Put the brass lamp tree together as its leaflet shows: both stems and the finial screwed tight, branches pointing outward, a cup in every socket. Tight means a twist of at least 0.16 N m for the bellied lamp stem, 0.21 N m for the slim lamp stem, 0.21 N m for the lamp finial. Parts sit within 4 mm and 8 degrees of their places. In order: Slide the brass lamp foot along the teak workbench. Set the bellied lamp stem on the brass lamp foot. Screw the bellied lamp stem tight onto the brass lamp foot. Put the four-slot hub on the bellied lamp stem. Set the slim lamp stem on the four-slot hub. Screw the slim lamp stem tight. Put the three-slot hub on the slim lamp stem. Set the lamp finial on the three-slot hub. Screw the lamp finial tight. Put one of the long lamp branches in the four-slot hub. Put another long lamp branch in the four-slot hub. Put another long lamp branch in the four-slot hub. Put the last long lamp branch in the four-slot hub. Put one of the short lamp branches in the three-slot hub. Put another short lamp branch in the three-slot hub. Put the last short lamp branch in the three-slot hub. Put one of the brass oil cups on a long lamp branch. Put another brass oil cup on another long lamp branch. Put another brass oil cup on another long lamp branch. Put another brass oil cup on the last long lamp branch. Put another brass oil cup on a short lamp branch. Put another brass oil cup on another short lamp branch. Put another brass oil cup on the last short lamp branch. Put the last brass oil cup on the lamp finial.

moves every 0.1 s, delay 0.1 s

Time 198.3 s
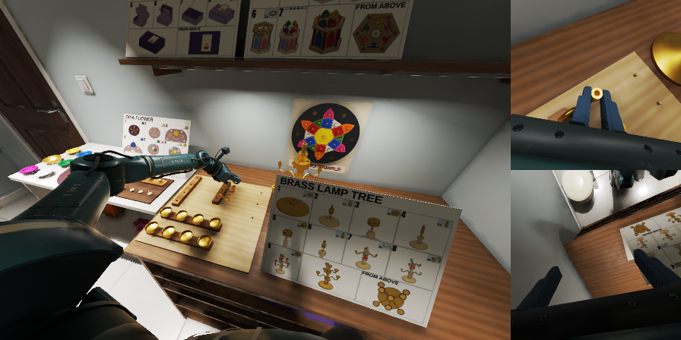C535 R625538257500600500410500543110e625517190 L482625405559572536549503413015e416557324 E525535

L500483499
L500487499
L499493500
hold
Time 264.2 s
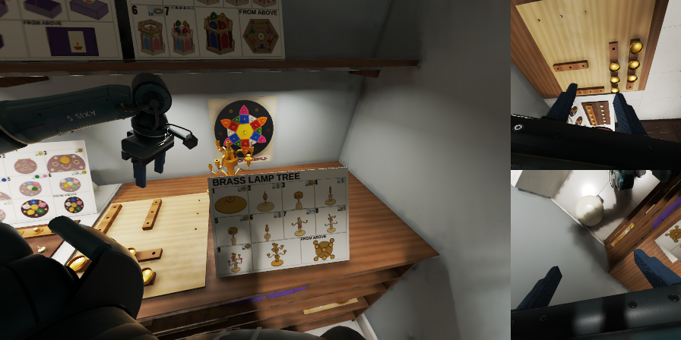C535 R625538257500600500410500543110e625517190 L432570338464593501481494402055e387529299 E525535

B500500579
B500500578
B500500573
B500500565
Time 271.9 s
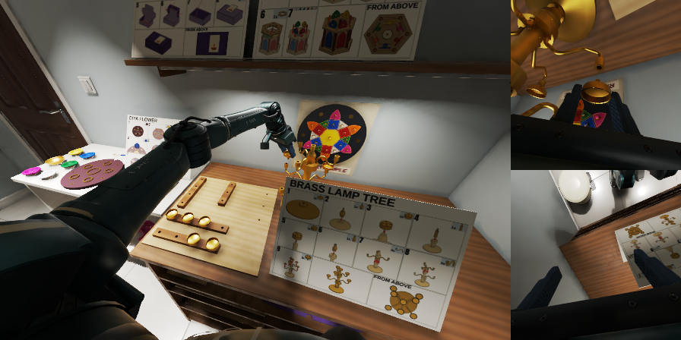C535 R625538257500600500410500543110e625517190 L536592404543587524445504584042e465543333 E525535

L496504496
L495506496
L496507497
L498507498
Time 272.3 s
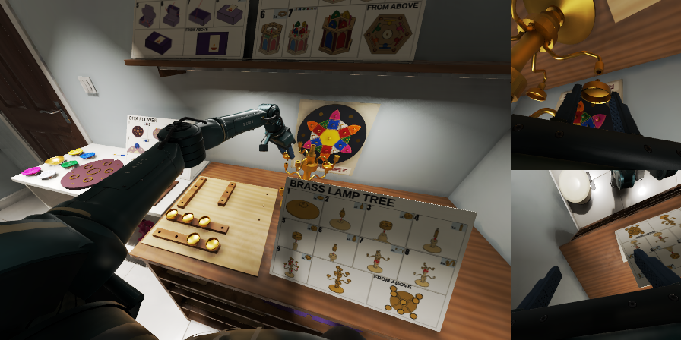C535 R625538257500600500410500543110e625517190 L535593403543587525445503584042e461544334 E525535

L500506499
L500505500
L500506500
L500506500
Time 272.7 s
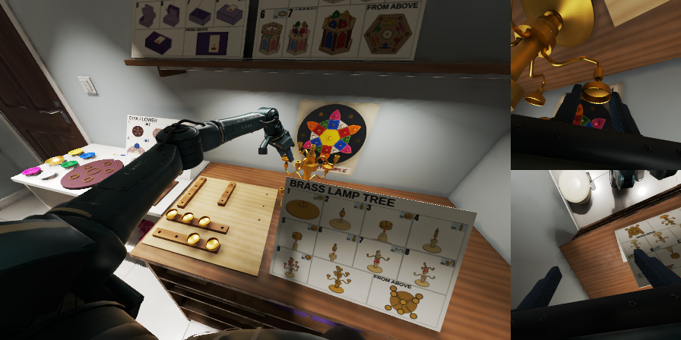C535 R625538257500600500410500543110e625517190 L535596403543587525445503584042e460545334 E525535

L500506499
L500506499
hold
hold
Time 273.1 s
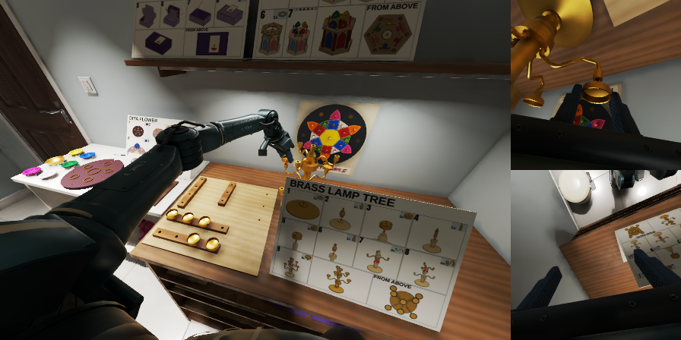C535 R625538257500600500410500543110e625517190 L535597403543586526445502584042e460545334 E525535

L501502499
L501499499
L502495499
L503491500
L505489503
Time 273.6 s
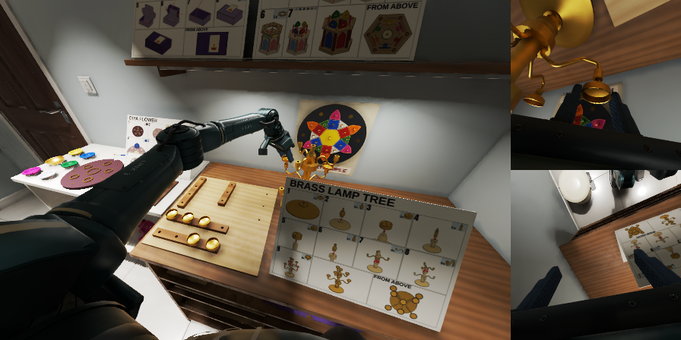C535 R625538257500600500410500543110e625517190 L535596403543587525445503584042e460545334 E525535

L507490505
L506494504
hold
hold
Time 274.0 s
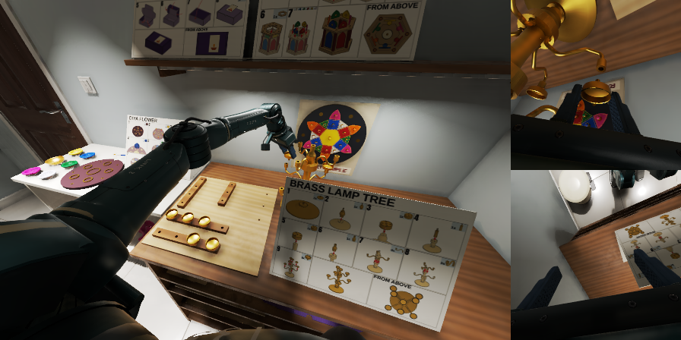C535 R625538257500600500410500543110e625517190 L537592404543587525446503584042e465543333 E525535

hold
L497502498
L494504496500500501500
L492506496
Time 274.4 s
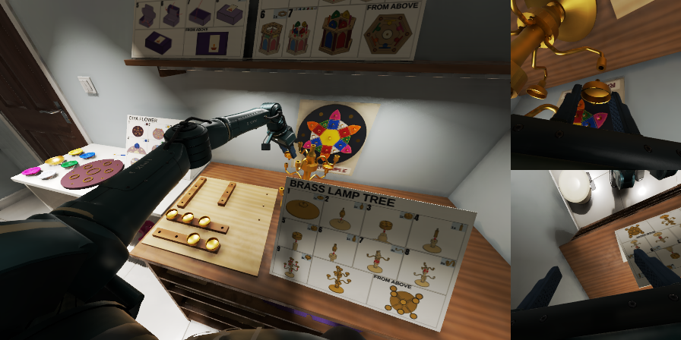C535 R625538257500600500410500543110e625517190 L537592404543587525446503584042e464543333 E525535

L495506497
L497506498
L500505499
L500505500
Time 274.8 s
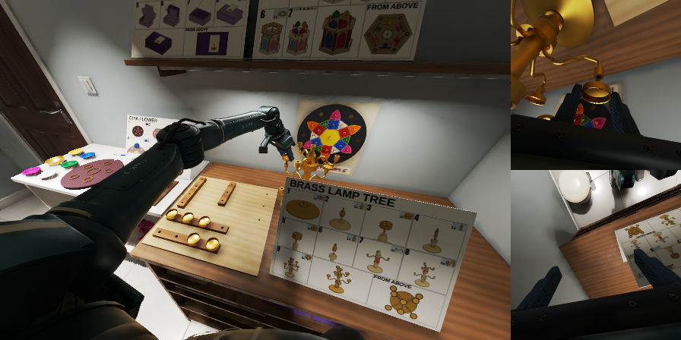C535 R625538257500600500410500543110e625517190 L535595403542587525446502584042e461544334 E525535

L501505500
L500505500
L500505500
hold
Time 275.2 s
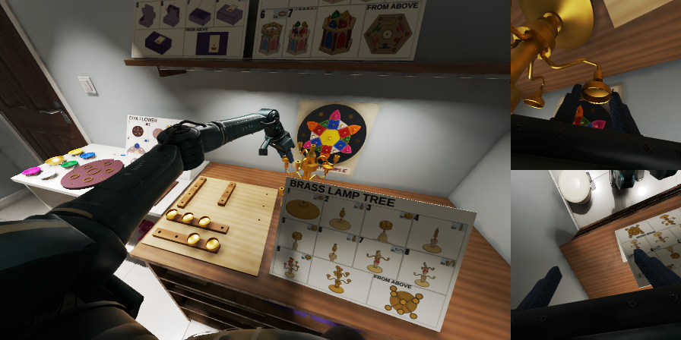C535 R625538257500600500410500543110e625517190 L535597403542587525445502584042e461545334 E525535

L500501500
hold
L500500500
hold
L500502500
L500504500
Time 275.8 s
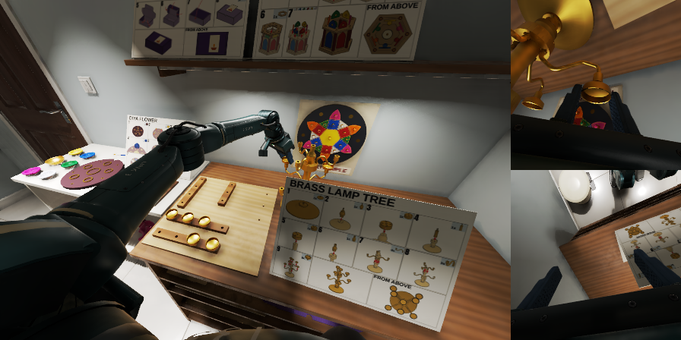C535 R625538257500600500410500543110e625517190 L535598403542587525446502584042e461546334 E525535

L500505500
L500503500500500500513
hold
hold
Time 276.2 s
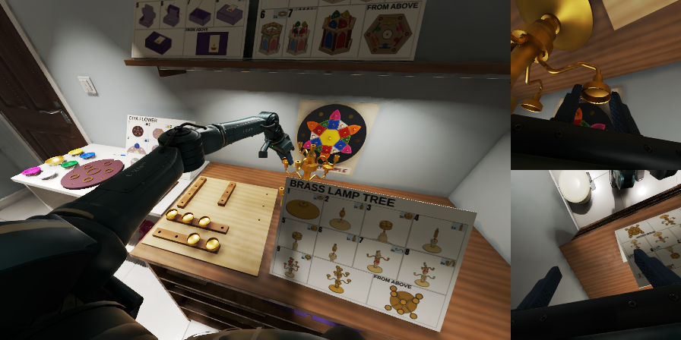C535 R625538257500600500410500543110e625517190 L535599403542587525445502584045e461546334 E525535

L501500500
hold
hold
hold
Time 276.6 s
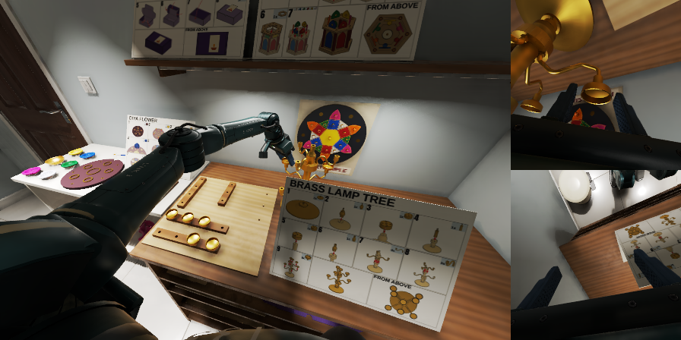C535 R625538257500600500410500543110e625517190 L535599403542587525445502584055e461546334 E525535

L496492497500501501500
L490487492500504502500
L480491481501511504500
L471502470502519508500
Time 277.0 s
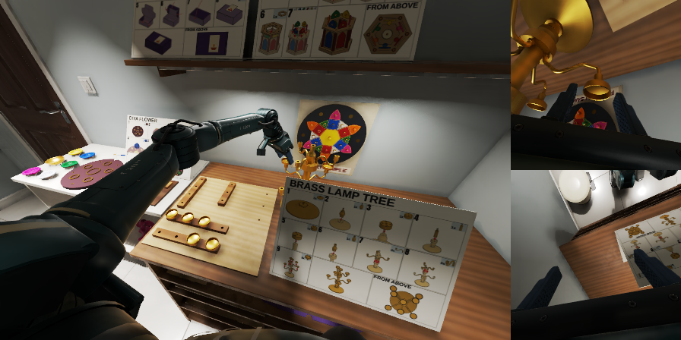C535 R625538257500600500410500543110e625517190 L532596400542588524449501586055e458545334 E525535

L463512461502526510500
Re500500500 L458518454502530511500e451498495
L455522451501533511500
L455521451500534509500
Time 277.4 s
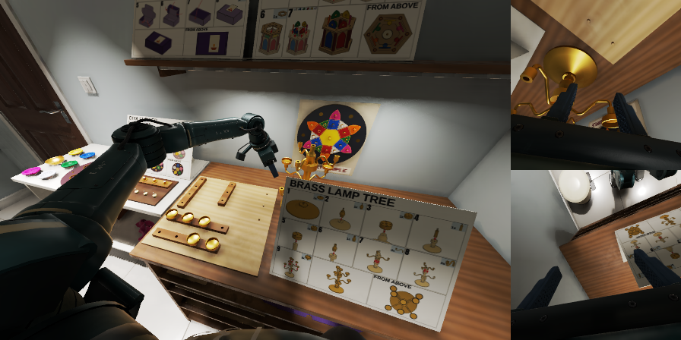C535 R625538257500600500410500543110e625517190 L514602381535593510491492599055e434544332 E525535

L456522451499534508500
L455521451499534507500
L455520451498534505500
L455521451497535504500
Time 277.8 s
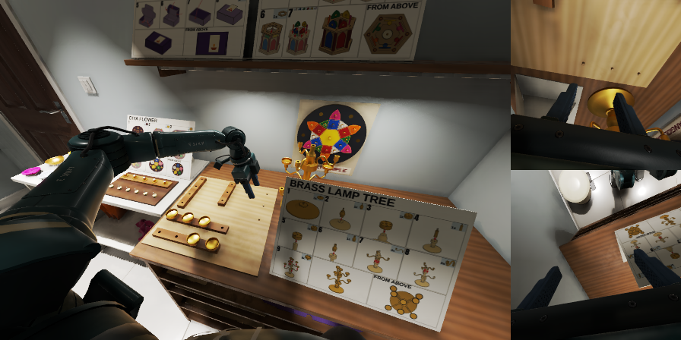C535 R625538257500600500410500543110e625517190 L498609363528596496534494594055e421545328 E525535

L455521451496535503500
L455521450496535502500
L455520450495535500500
L456519452494534499500e471500477
